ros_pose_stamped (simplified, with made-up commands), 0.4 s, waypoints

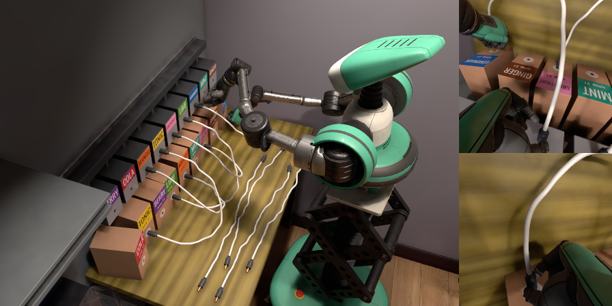R 674 -204 56, 87 -21 -45, -27 56 -78, 4, tips 17 34 124, 16 60 126, 6 45 62, -10 44 56, -23 42 51. L 659 18 272, 62 69 -38, -11 55 83, 16, tips 15 -25 124, 15 -69 126, 6 -44 74, -10 -40 66, -21 -39 59. Base. Camera -153 1120 1264, 39 -62 -68, -85 -53 0
right_pose: {position: {x: 0.6736, y: -0.2044, z: 0.0561}, orientation: {x: -0.343, y: 0.779, z: -0.320, w: 0.415}}
right_gripper: {position: 0.0037}
right_thumb: {thumb_x: 0.0168, thumb_y: 0.0340, thumb_z: 0.1242}
right_index: {index_x: 0.0156, index_y: 0.0600, index_z: 0.1259}
right_middle: {middle_x: 0.0062, middle_y: 0.0453, middle_z: 0.0623}
right_ring: {ring_x: -0.0102, ring_y: 0.0437, ring_z: 0.0557}
right_little: {little_x: -0.0226, little_y: 0.0423, little_z: 0.0507}
left_pose: {position: {x: 0.6589, y: 0.0182, z: 0.2724}, orientation: {x: 0.112, y: 0.822, z: 0.461, w: 0.315}}
left_gripper: {position: 0.0163}
left_thumb: {thumb_x: 0.0146, thumb_y: -0.0249, thumb_z: 0.1245}
left_index: {index_x: 0.0153, index_y: -0.0687, index_z: 0.1256}
left_middle: {middle_x: 0.0063, middle_y: -0.0436, middle_z: 0.0743}
left_ring: {ring_x: -0.0097, ring_y: -0.0402, ring_z: 0.0660}
left_little: {little_x: -0.0210, little_y: -0.0394, little_z: 0.0594}
base: {forward: 0.0000, left: 0.0000, turn_left: 0.000}

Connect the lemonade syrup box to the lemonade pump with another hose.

right_pose: {position: {x: 0.6922, y: -0.1974, z: 0.0586}, orientation: {x: -0.338, y: 0.788, z: -0.303, w: 0.416}}
right_gripper: {position: 0.0000}
right_thumb: {thumb_x: 0.0178, thumb_y: 0.0613, thumb_z: 0.1122}
right_index: {index_x: 0.0217, index_y: 0.0302, index_z: 0.1116}
right_middle: {middle_x: 0.0061, middle_y: 0.0453, middle_z: 0.0624}
right_ring: {ring_x: -0.0103, ring_y: 0.0438, ring_z: 0.0556}
right_little: {little_x: -0.0222, little_y: 0.0423, little_z: 0.0508}
left_pose: {position: {x: 0.6584, y: 0.0180, z: 0.2727}, orientation: {x: 0.112, y: 0.821, z: 0.461, w: 0.316}}
left_gripper: {position: 0.0165}
left_thumb: {thumb_x: 0.0147, thumb_y: -0.0245, thumb_z: 0.1243}
left_index: {index_x: 0.0151, index_y: -0.0693, index_z: 0.1256}
left_middle: {middle_x: 0.0063, middle_y: -0.0436, middle_z: 0.0737}
left_little: {little_x: -0.0217, little_y: -0.0395, little_z: 0.0593}
base: {forward: -0.0001, left: 0.0000, turn_left: 0.000}
